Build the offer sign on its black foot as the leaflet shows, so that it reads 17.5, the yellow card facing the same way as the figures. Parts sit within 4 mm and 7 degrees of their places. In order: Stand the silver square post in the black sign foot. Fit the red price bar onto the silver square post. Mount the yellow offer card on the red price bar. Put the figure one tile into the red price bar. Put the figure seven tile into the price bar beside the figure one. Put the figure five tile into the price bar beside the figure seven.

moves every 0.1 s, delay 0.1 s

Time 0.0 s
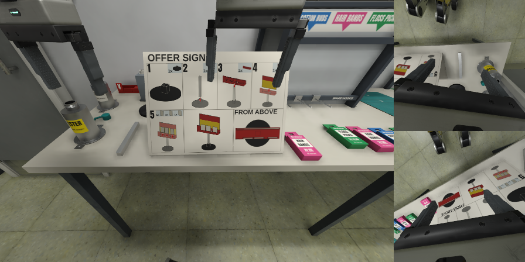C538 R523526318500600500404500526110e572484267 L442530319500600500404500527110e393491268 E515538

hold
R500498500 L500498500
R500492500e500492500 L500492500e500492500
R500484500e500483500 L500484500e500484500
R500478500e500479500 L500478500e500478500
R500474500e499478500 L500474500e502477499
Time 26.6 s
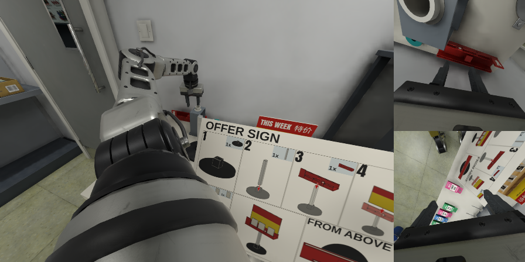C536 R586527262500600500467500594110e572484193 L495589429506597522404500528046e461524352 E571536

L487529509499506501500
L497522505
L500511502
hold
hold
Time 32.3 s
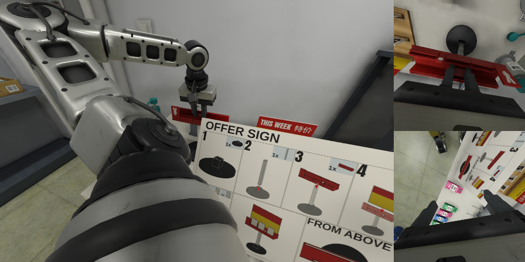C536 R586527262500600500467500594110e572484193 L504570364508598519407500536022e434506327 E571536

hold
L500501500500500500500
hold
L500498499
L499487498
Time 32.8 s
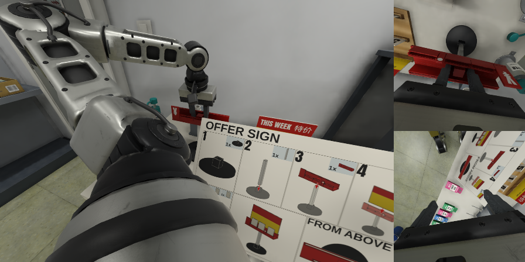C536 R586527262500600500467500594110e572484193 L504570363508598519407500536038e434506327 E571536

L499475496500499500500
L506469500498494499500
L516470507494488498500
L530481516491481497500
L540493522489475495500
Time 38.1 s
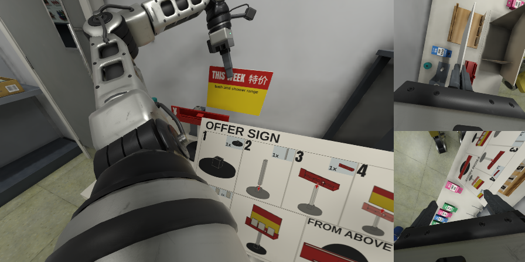C536 R586527262500600500467500594110e572484193 L527533372532594485465497406002e455507344 E571536

L444478498501501498500
L451490497501501498500
L461503498
L478514499
L493519500500500500500
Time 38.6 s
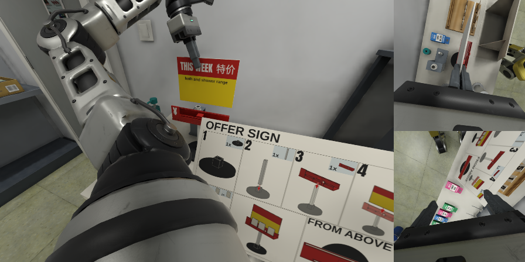C536 R586526262500600500467500594110e572484193 L502527371535593487465500406002e439511334 E571536

L500513500
L500504500
hold
hold
L499505499501501499500
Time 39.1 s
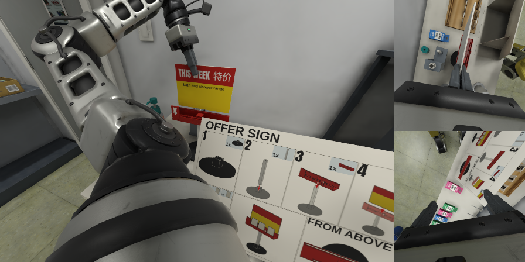C536 R586526262500600500467500594110e572484193 L501532371535593487464500407002e436513333 E571536

L498510497
L499513498
L500514500
L500514500
L500512500
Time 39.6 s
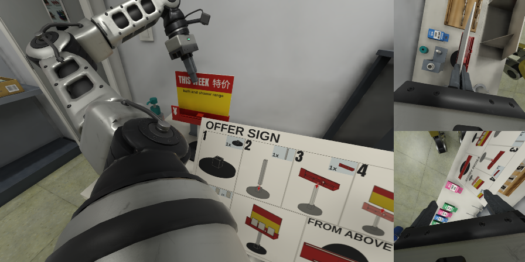C536 R586526262500600500467500594110e572484193 L501538370536593487464501407002e433515332 E571536

L500508500
hold
hold
hold
hold
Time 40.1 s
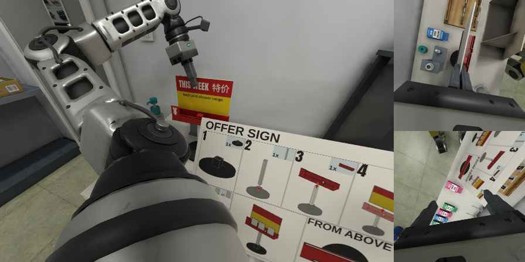C536 R586526262500600500467500594110e572484193 L501541370536592487464501407002e432516331 E571536

L500500500500500500518
hold
hold
hold
L500499500
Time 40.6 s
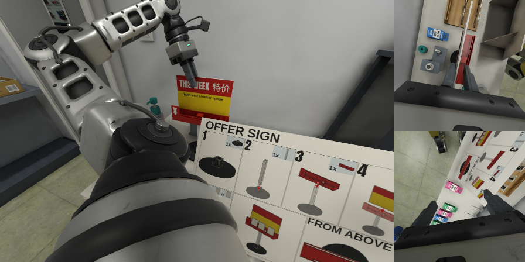C536 R586526262500600500467500594110e572484193 L501541370536593487464501407020e432516331 E571536

L497489501
L494476502501500500500
L509473499502502504500
L531476494504504508500
L545483490505506510500
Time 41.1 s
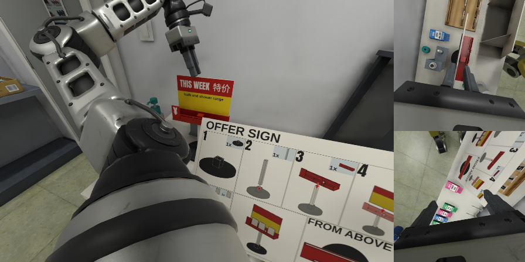C536 R586526262500600500467500594110e572484193 L506530370530595490461502408020e439511335 E571536

L548488489505506509500e538474515
L548491489505505509500e540468508
L550494488505505509500e544464501
L553499487505504509500
L555507485505503508500
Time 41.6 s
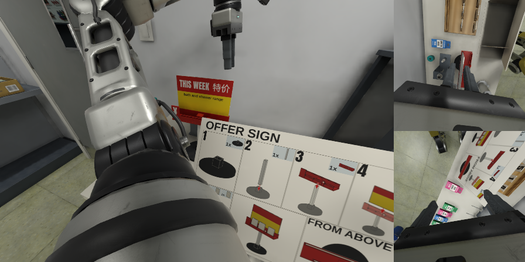C536 R586526262500600500467500594110e572484193 L529526364513599496452503412020e457497339 E571536

L555516484504502507500
L551527483503500505500e547489500
L546536484502498503500e541500505
L540544485500496502500e536504505
L536548485500495501500e533510508
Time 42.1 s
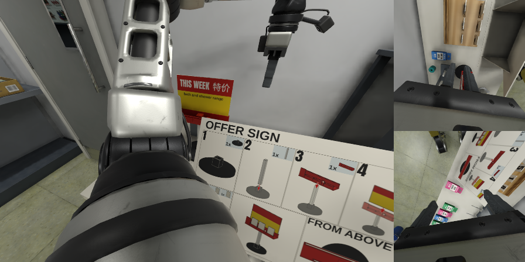C536 R586526262500600500467500594110e572484193 L556539355501600501452502412020e483487338 E571536

L534551484500495500500e531513508
L533552485499495499500
L533551486499494499500e535515504
L530551486500495500500e535519504
L523550489500496500500e530518503
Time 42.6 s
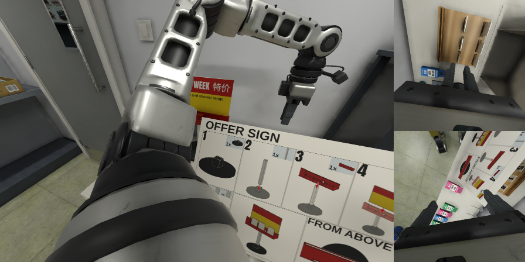C536 R586526262500600500467500594110e572484193 L574566347500600500461500408020e502494341 E571536

L516545493500497499500
L508534497
L502523500
L500511500
L500503500
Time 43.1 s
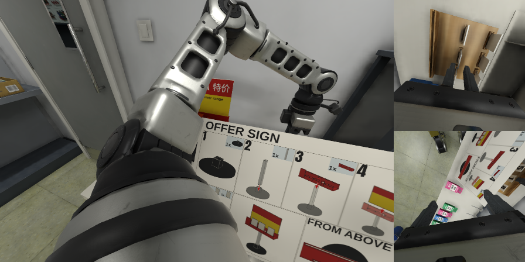C536 R586527262500600500467500594110e572484193 L580585344500600500464500407020e513502342 E571536

hold
hold
L500509500
L500518500
L500521501500500501500
L500517501
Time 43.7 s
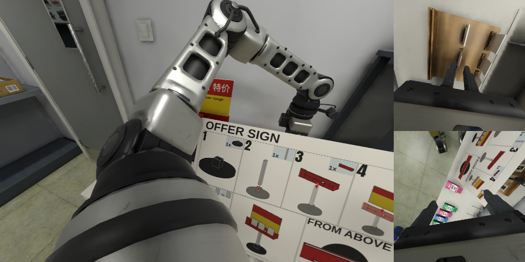C536 R586527262500600500467500594110e572484193 L580589344500600500464500407020e515503342 E571536

L500510500
hold
hold
hold
L500500500500500500480
hold
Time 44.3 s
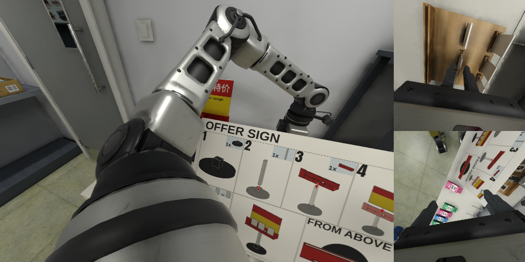C536 R586527262500600500467500594110e572484193 L580594344500600500463500407020e516505343 E571536

hold
hold
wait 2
L500486500
L498472500
L489463498
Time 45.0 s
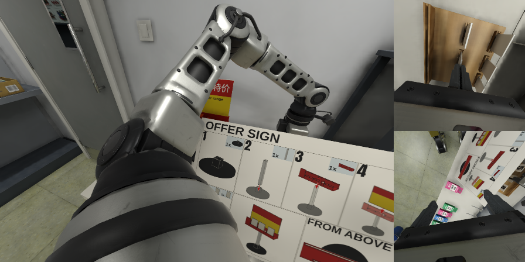C536 R586527262500600500467500594110e572484193 L580592344500600500464500407002e516504342 E571536

L477461497499501499500
L465461496499502498500
L456462495499502499500
L452462494499502499500
L452463493499502499500
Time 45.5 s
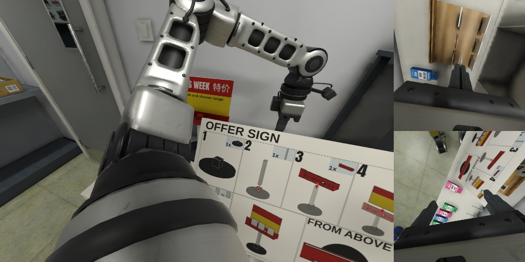C536 R586527262500600500467500594110e572484193 L566571342503600499461500408002e495496344 E571536

L452463494499502499500
L452463495499501499500
L451464497499501500500
L450467500499501500500
L452473505
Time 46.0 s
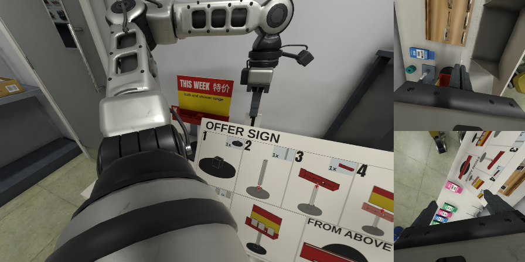C536 R586527262500600500467500594110e572484193 L540551340506600498459500409002e465503346 E571536

L454478510e468515491
L454482516501500503500e462491474
L450486523501498503500e458477460
L447491531501497503500e462473453
L448496536502496503500e472482462
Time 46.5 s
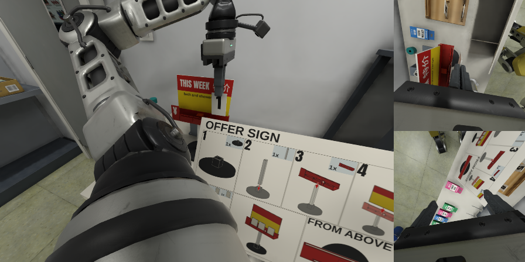C536 R586526262500600500467500594110e572484193 L514539346505600498459500409002e444507337 E571536

L454504535502496504500e481497478
L463515529
L476522519501499503500
L490522509501499502500
L499517502
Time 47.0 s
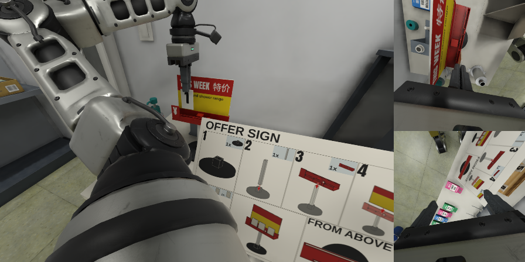C536 R586526262500600500467500594110e572484193 L492544362500600499463499407002e433505325 E571536

L501508500
hold
hold
L500504501
L500508501501501500500
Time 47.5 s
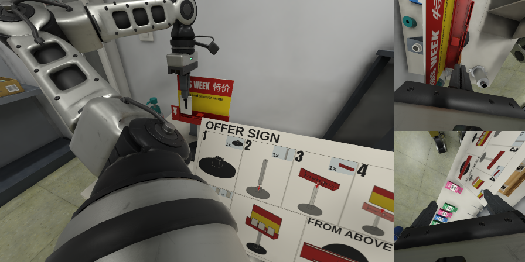C536 R586526262500600500467500594110e572484193 L492548362500600500464500407002e432506325 E571536

L500511500
L500511500
L500510500
L500509500
L500506500
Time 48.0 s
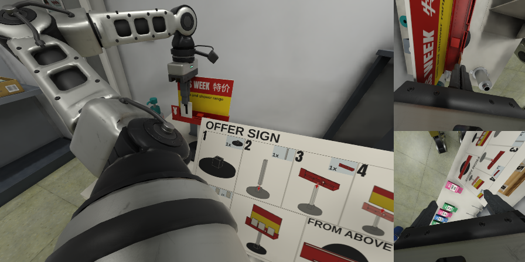C536 R586526262500600500467500594110e572484193 L492554363500600501463500407002e431508325 E571536

hold
hold
L500500499499500500518
hold
L500500500500500500500
hold
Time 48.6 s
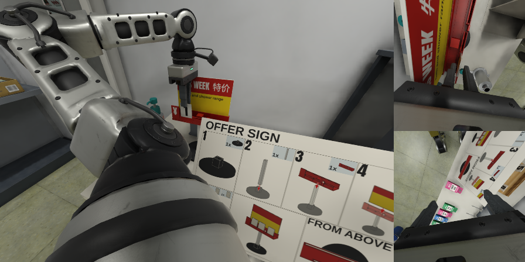C536 R586526262500600500467500594110e572484193 L492555362500600500463500407020e431508325 E571536

L500498500
L501486499500502500500
L504476498500506500500
L512479495500516500500
L520488491501526500500
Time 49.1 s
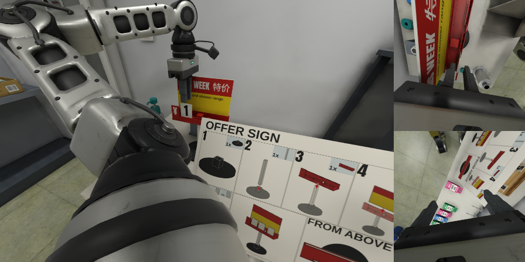C536 R586526262500600500467500594110e572484193 L493549362500600500459500409020e432507325 E571536

L524493490501531501500e513496512
L524495489501533501500e515493511
L524495489501533501500e515490508
L524495489500532500500e516494511
L524495489500532500500e516499514
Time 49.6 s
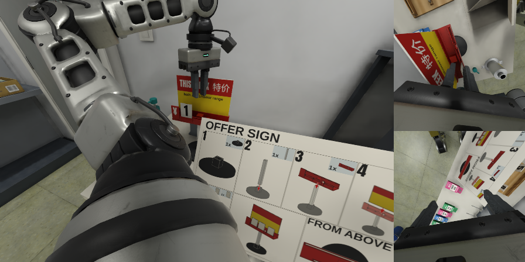C536 R586526262500600500467500594110e572484193 L505545357499600502417500445020e439504331 E571536

L524496489501532500500e517496511
L525496489501532501500e518494510
L525496489500533501500e520498513
L525498489500533500500
L526500489500532500500
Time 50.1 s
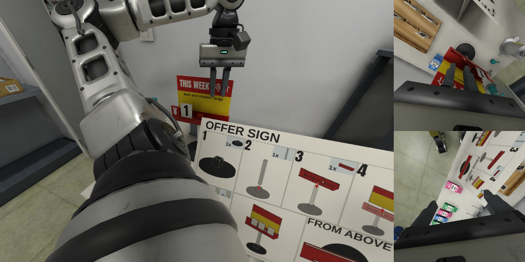C536 R586526262500600500467500594110e572484193 L518542351499600504400499503020e449502338 E571536

L527503488500532500500
L528506487500532500500
L529509487500533500500
L530512486500533500500
L531516486500532501500
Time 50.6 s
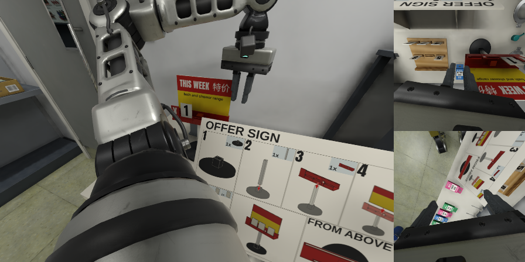C536 R586526262500600500467500594110e572484193 L533544344501600504421498561020e462502344 E571536

L533519485500532501500
L534523485500532500500e533495504
L535527484499532500500e535498504
L536530484499533500500
L537532484499533500500
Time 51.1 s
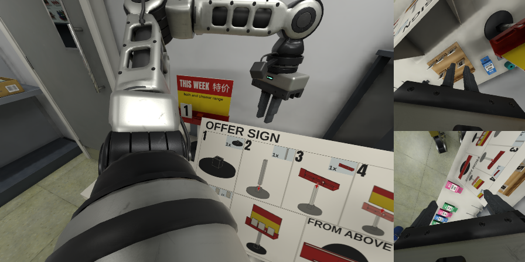C536 R586526262500600500467500594110e572484193 L551556335501600503470498595020e480498346 E571536

L537532483499532500500
L535533484499531501500
L529536487500526500500
L522538491500519500500
L512532496500511499500
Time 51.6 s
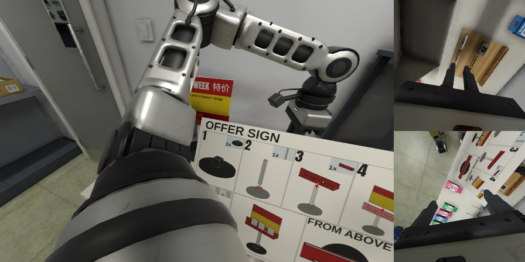C536 R586526262500600500467500594110e572484193 L570574326500600501527500596020e503499344 E571536

L504524499
L500513500
L500504500500499500500
hold
hold
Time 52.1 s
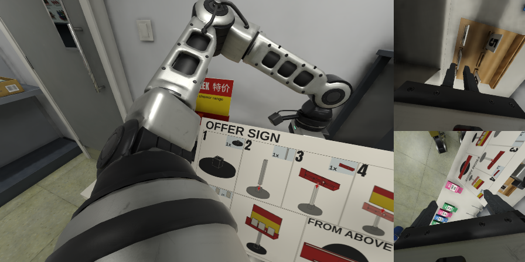C536 R586526262500600500467500594110e572484193 L573585325500600500536500593020e509502344 E571536

L500509501
L500519501
L500522500499501500500
L500518500
L500510500
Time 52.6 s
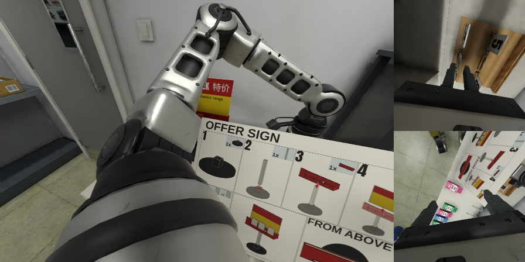C536 R586526262500600500467500594110e572484193 L573591325500600500537500593020e511504345 E571536

hold
hold
L499500500500500501480
hold
L500500500500500500500
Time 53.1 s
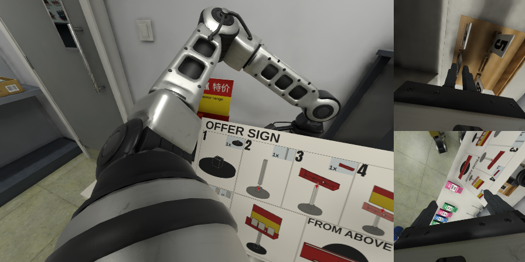C536 R586526262500600500467500594110e572484193 L573594325500600500537500593002e512505345 E571536

hold
hold
hold
L500487500
L499473501
L493463505
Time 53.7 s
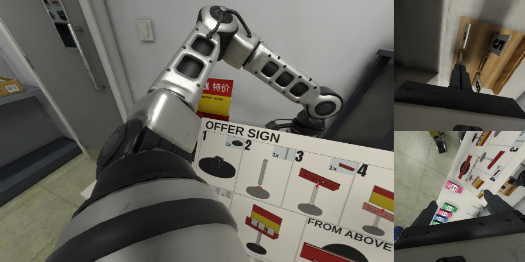C536 R586526262500600500467500594110e572484193 L573590325500600500537500593002e511505345 E571536

L486459511500501500500
L477456518501503499500
L471456522502503499500
L467457524502503499500
L466458525
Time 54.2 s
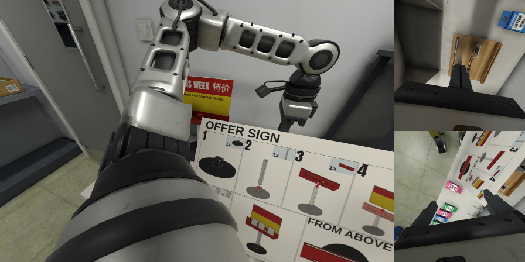C536 R586526262500600500467500594110e572484193 L562567334502600501540498592002e493501347 E571536

L463460524501502500500
L459462522
L454467519501500500500
L453473516501498501500
L462482512
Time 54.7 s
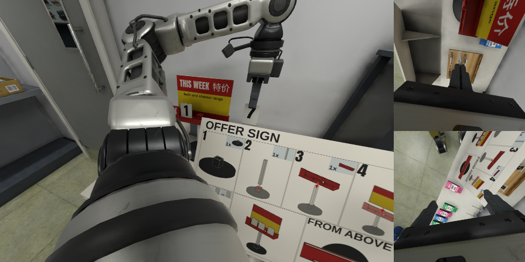C536 R586526262500600500467500594110e572484193 L540547345504600502542496591002e470510351 E571536

L473490509
L478494507500499502500e490514501
L479494507e486503496
L479493506500498501500e481495492
L476493508e477493489
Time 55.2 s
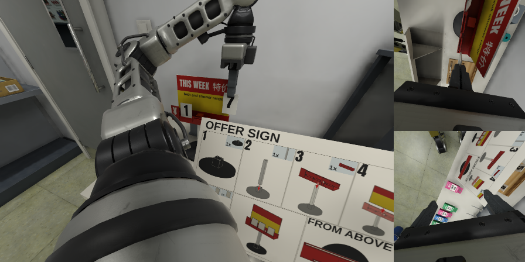C536 R586526262500600500467500594110e572484193 L526541350502600502540497592002e462520352 E571536

L472494511500498501500e473492486
L469496512499498501500e469489481
L468499512499498501500e468485476
L468508513499498501500e467485472
L472517512499499501500e472486473
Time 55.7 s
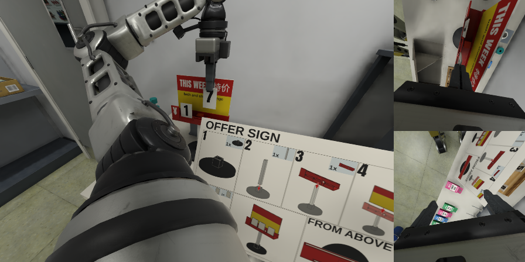C536 R586526262500600500467500594110e572484193 L510539356501600501537499593002e447515343 E571536

L484521507e482487479
L496519502e492489487
L501511500
hold
L500500500
